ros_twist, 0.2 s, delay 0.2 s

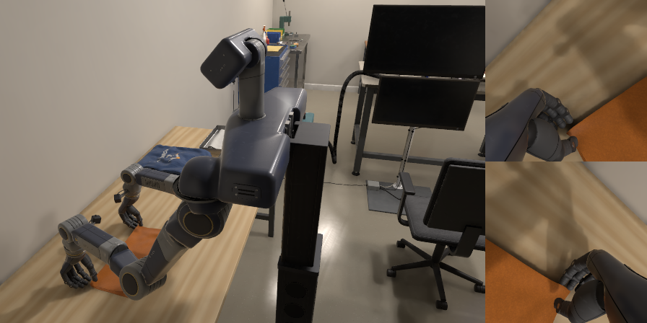R 563 -174 29, -42 0 -91, 91 -1 -42, 20, tips 15 29 124, 21 64 125, 4 64 125, -13 65 122, -28 67 110. L 565 119 28, -42 0 -91, -91 1 42, 20, tips 15 -29 124, 21 -64 125, 4 -65 125, -13 -65 122, -27 -67 109. Base. Camera -158 763 927, 24 -84 -48, -96 -27 -1

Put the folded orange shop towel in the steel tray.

right_twist: {linear: {x: 0.042, y: -0.001, z: 0.040}, angular: {x: -0.02, y: -0.10, z: 0.00}}
right_gripper: {position: 0.020}
right_thumb: {thumb_x: 0.000, thumb_y: 0.000, thumb_z: 0.000}
right_index: {index_x: 0.000, index_y: 0.000, index_z: 0.000}
right_middle: {middle_x: 0.000, middle_y: 0.000, middle_z: 0.000}
right_ring: {ring_x: 0.000, ring_y: 0.000, ring_z: 0.000}
right_little: {little_x: 0.000, little_y: 0.000, little_z: 0.000}
left_twist: {linear: {x: 0.043, y: -0.002, z: 0.042}, angular: {x: 0.00, y: -0.10, z: 0.00}}
left_gripper: {position: 0.020}
left_thumb: {thumb_x: 0.000, thumb_y: 0.000, thumb_z: 0.000}
left_index: {index_x: 0.000, index_y: 0.000, index_z: 0.000}
left_middle: {middle_x: 0.000, middle_y: 0.000, middle_z: 0.000}
left_ring: {ring_x: 0.000, ring_y: 0.000, ring_z: 0.000}
left_little: {little_x: 0.000, little_y: 0.000, little_z: 0.000}
cmd_vel: {linear: {x: 0.000, y: 0.000}, angular: {z: 0.00}}
